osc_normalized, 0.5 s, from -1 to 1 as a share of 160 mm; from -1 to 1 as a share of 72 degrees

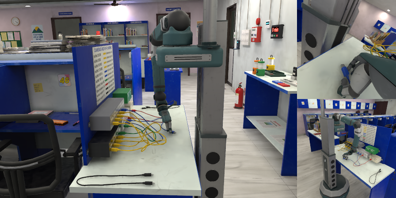R 90 -176 -1, -24 7 -97, -3 100 8, 18, tips 17 24 107, 17 70 108, 6 44 70. Base. Camera 97 1180 546, 9 -97 -24, -100 -8 -3

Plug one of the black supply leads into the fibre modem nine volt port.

[0.099, 0.027, 0.178, -0.001, 0.000, 0.070, 0.63, 0.000, 0.000, 0.000, 0.000, 0.000, 0.000, 0.000, -0.001, 0.006, 0.000, 0.000, 0.000]
